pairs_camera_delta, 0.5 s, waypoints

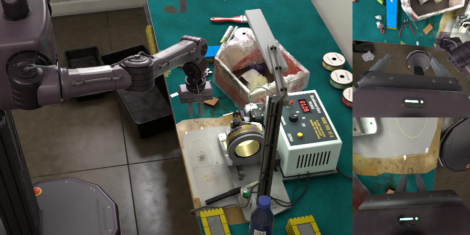R 68 -16 2064, 2 72 69, -98 13 -11, 24. L 12 -396 1964, 2 72 69, 16 68 -71, 110. Camera 1454, -2 -72 -70

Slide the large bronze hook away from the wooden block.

R: position x=+5 y=+20 z=+7 rotation rx=+0.4 ry=-0.1 rz=-0.5 grip=-10 | L: position x=+0 y=+0 z=-1 rotation rx=+0.1 ry=+0.0 rz=+0.0
